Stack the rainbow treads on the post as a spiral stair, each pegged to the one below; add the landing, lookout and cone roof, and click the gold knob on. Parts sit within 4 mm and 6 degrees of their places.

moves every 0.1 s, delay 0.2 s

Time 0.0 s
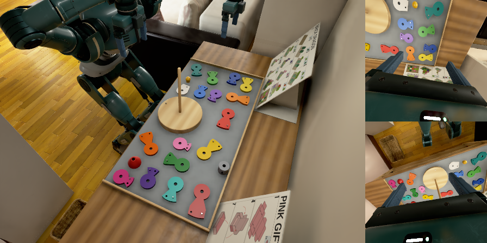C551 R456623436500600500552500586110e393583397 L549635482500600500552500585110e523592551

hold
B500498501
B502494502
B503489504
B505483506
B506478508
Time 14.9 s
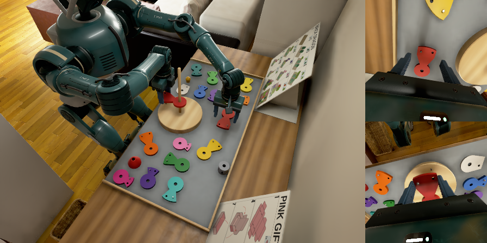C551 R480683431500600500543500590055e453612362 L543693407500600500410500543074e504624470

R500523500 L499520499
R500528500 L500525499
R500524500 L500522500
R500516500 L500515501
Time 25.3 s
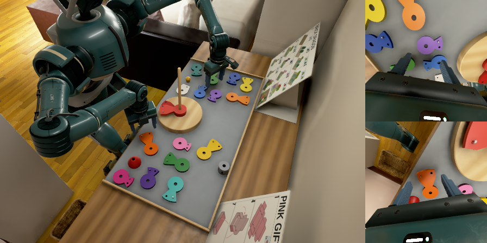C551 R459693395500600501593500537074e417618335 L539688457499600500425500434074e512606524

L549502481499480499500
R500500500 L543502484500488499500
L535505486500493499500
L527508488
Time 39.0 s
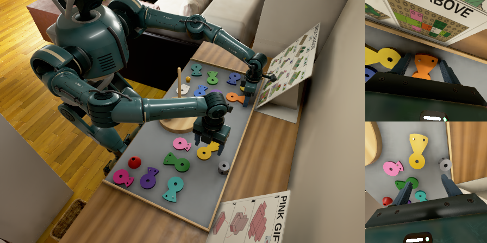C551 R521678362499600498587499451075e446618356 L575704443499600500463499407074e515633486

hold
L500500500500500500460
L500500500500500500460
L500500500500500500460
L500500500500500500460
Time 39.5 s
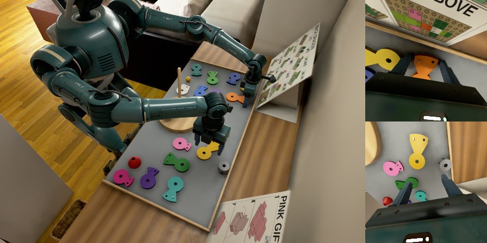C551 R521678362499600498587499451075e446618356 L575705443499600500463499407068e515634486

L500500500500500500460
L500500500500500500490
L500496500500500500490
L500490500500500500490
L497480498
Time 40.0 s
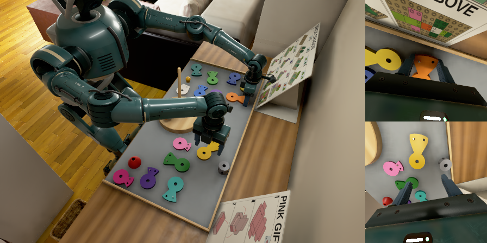C551 R521678362499600498587499451075e446618356 L575705443499600500463499407055e515634486

L489470495500501500500
L479460492500505500500
L468455487500511501500
L460453484500520501500
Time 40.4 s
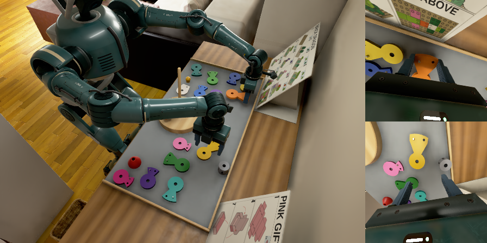C551 R521678362499600498587499451075e446618356 L573696442500600500463500407055e516627490

L456453483500529501500
L455453482500535501500e491466508
L454454481500538501500
L453454480500539501500
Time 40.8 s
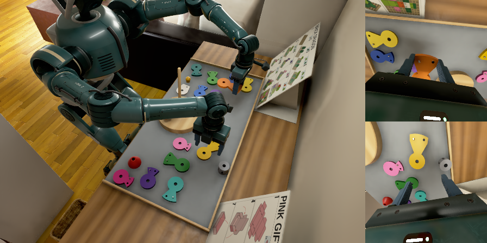C551 R521678362499600498587499451075e446618356 L556676436500600500438500422055e515610498

L453455481500540501500
L452456480500540501500
L451456480501540501500
L451458480501540500500
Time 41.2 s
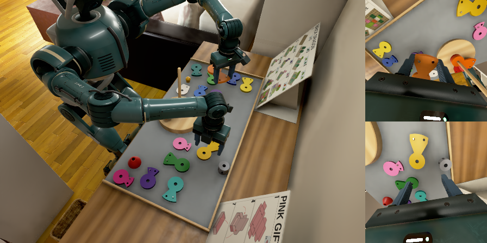C551 R521678362499600498587499451075e446618356 L536656429500600500405500469055e511598499

L450460480500539500500
L449463479500536501500
L447467478500530501500e483483479
L447477479500522501500e482484479
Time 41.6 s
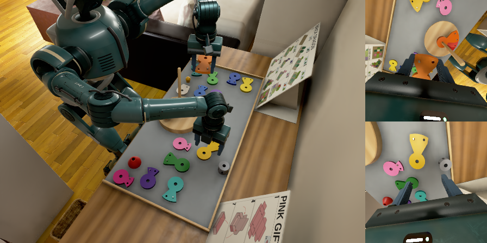C551 R521678362499600498587499451075e446618356 L514637421500600500404500529055e506590494

L450489480500514500500
L461501484500507500500
L476510490
L489513496
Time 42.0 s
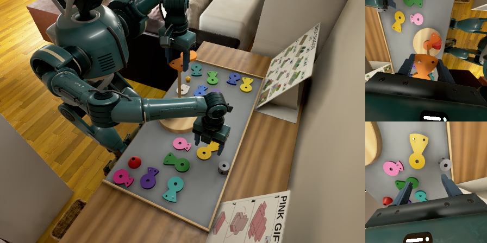C551 R521678362499600497587499451075e446618356 L491627412500600501420500561055e498584485

L497511499
L500506499
hold
hold
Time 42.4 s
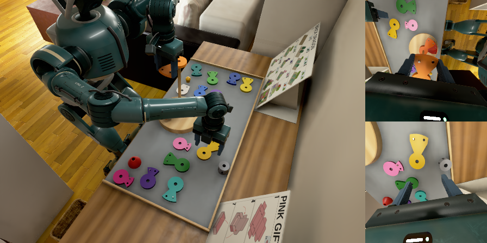C551 R521678362499600498587499451075e446618356 L484632409500600501422500562055e497585482

hold
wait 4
Le497495502
Le490487503
Le485483503
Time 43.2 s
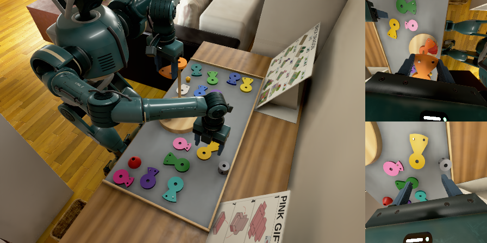C551 R521678362499600498587499451075e446618356 L485632409500600501421500562055e497585482

Le484482503
Le486485502
hold
hold
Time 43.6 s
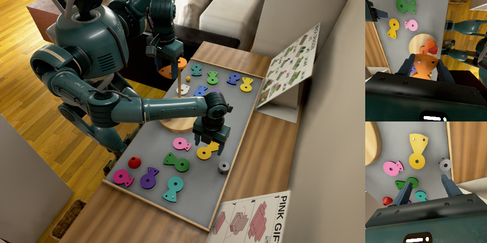C551 R521678362499600498587499451075e446618356 L485632409500600501421500562055e492579483

hold
hold
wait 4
L500504500
L501508500
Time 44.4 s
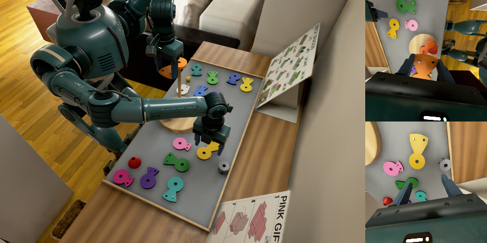C551 R521678362499600498587499451075e446618356 L484632409500600501421500562055e490577484

L501510501
L500509501
L500508500
L500508499
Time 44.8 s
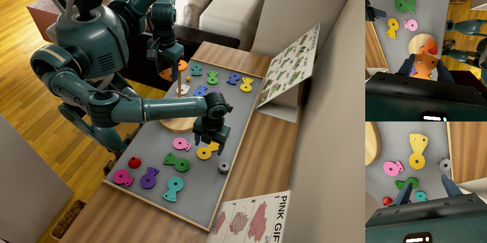C551 R521678362499600498587499451075e446618356 L485636410500600501421499562055e491578484

L500509500
L500509500
L500505500
hold
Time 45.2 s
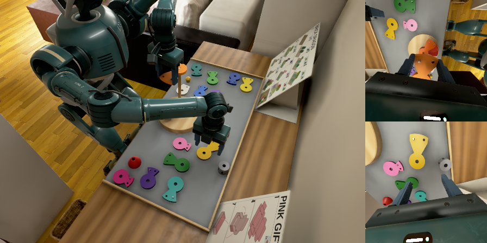C551 R521678362499600498587499451075e446618356 L485640409500600501421500562055e492579483

hold
L500507500e499499500
L500516500
L500529500
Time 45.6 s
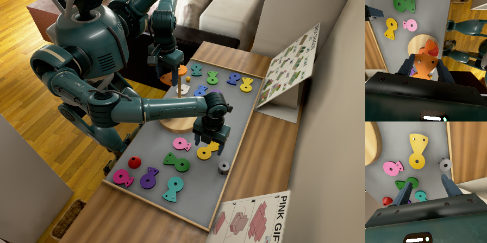C551 R521678362499600498587499451075e446618356 L485641409500600501421500562055e492579483

L501541500
L501549500
L500552500e507515490
L500552500
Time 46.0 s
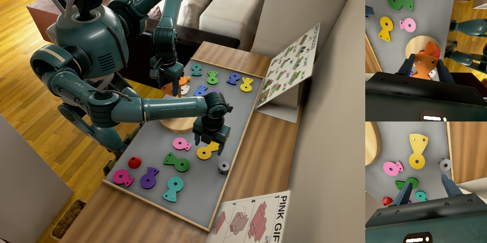C551 R521678362499600498587499451075e446618356 L485655409500600501421499562055e495582482

L500551500
L500545500
L500537500
L500526500
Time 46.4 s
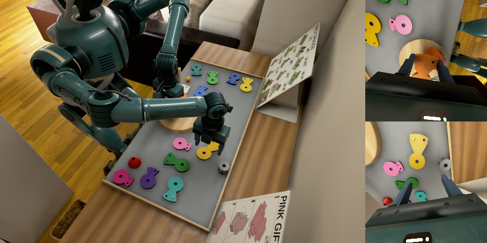C551 R521678362499600498587499451075e446618356 L485678409499600501421499562055e498590476

L500516500
L500510500
L500508500
hold
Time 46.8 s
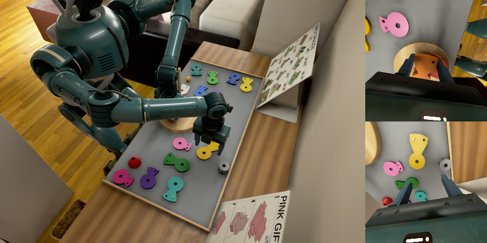C551 R521678362499600498587499451075e446618356 L485688409500600501421499562055e499596473

L500501500
hold
hold
L500501500500500500519
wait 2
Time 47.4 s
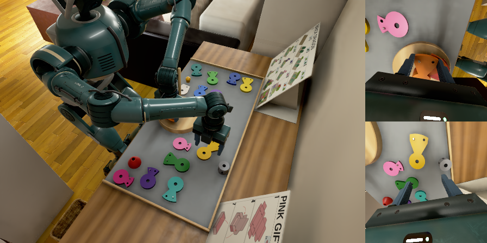C551 R521678362499600498587499451075e446618356 L485690409500600501421499562055e500597472

hold
L498497498
L496492495
L499486492
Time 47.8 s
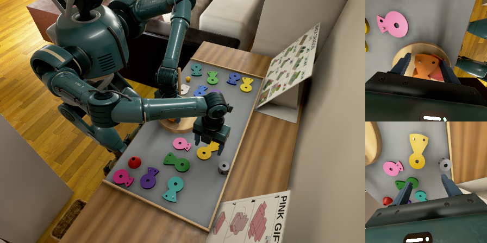C551 R521678362499600498587499451075e446618356 L485690409500600501421499562074e500597472

L506480489e495494499
L520476488e499496502
L538475489e505502505
L551477492e508506507
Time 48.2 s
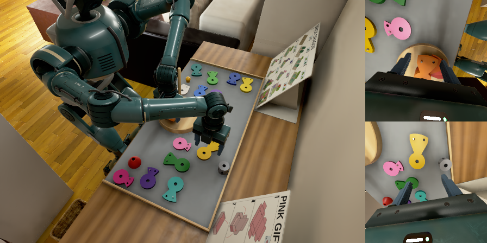C551 R521678362499600498587499451075e446618356 L485684406500600501421499562074e498595471

L558479497
L561483506
L560490518
L556497529500494499500
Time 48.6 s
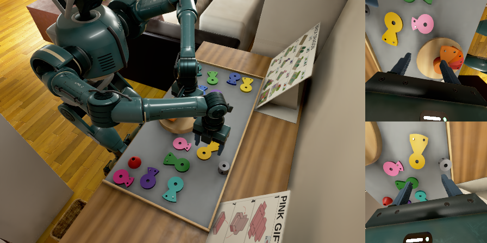C551 R521678362499600498587499451075e446618356 L505674402499600501421499562074e501598473

L552502536500482499500
R501500502 L544504537501469499500
R502502504 L535505533501458499500
R504505508 L527505528501452499500e507503516
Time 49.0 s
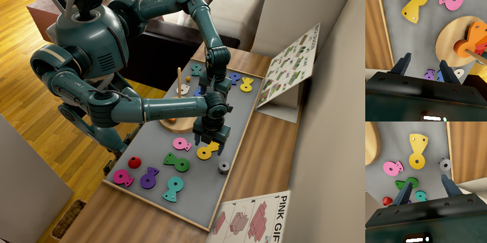C551 R521678362499600498587499451075e446618356 L530672413500600501414499552074e508601482

R507507513500499500500 L522505525501450500500e508508516
R511510520500498500500 L520506524502449500500e507509514
R515513526500498500500 L519506524502449500500e507509514
R516515528500498500500 L518506524501449501500
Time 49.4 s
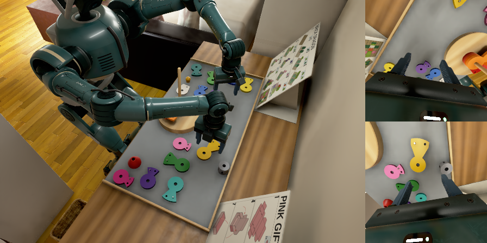C551 R523680365499600498587499451075e448619358 L543674425499600502401499485074e511603490

R515516527500498500500 L518507525501449501500e505508517
R512516522500498500500 L518506524501450501500e505509516
R509515516 L517506524501450501500e505509516
R505512509 L517507524501449501500e504509517
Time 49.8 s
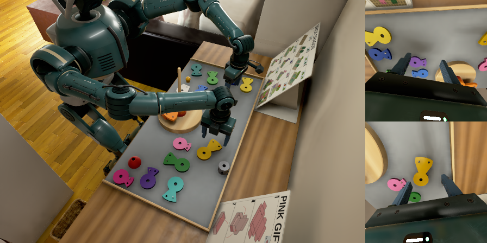C551 R529686377499600498589500454075e455623367 L552677436496600502440499420074e514607496

R502510504 L517507524500449501500
R501507501 L518506524500449501500
R500504500 L518507524500449501500e503508517
L518508524499449501500
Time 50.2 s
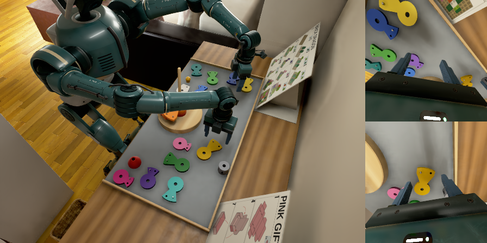C551 R532691382499600498589500455075e458627372 L560679446493600499513500401074e516611504

L518507524499449501500
L519507526499450501500e501508518
L522508528499451501500
R500500500 L524511532499456501500
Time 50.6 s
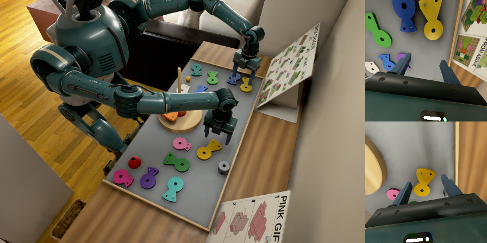C551 R532692382499600498589500455075e458627372 L568683457494600493579500439074e517613511

L527512536499464500500
L524514533500476500500e501517508
L518514525500489500500e502519504
L510512515e502511500
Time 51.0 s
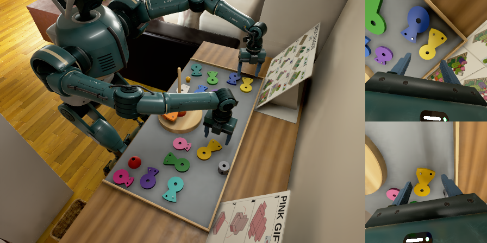C551 R532692382499600498589499455075e458627372 L579687470499599489600501500074e518618517

L504509506e501506499
L501506501
hold
L500500500
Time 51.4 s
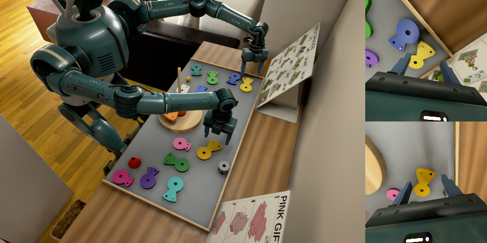C551 R532693382499600498589499455075e458627372 L584692478500599489599501510074e519623518

hold
hold
R500505500
R500512500
R500521500
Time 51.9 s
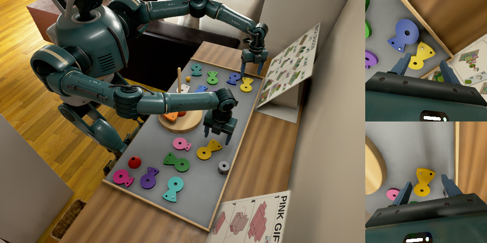C551 R532693382499600498589500455075e458627372 L584693478500599489599501510074e519624518

R500525500
R500521500
R500514500
R500507500
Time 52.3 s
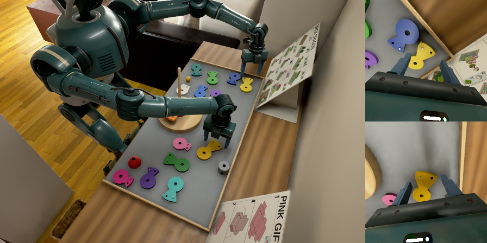C551 R532701382499600498589500455075e459632373 L584693478500599489599501510074e519624518

hold
hold
hold
R500500500500500500460
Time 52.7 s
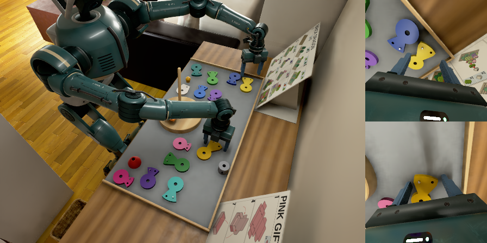C551 R532704382499600498589500455075e459634373 L584693478500599489599501510074e519624518

R500500500500500500460
R500500500500500500460
R500500500500500500460
R500500500500500500490
R500500500500500500490
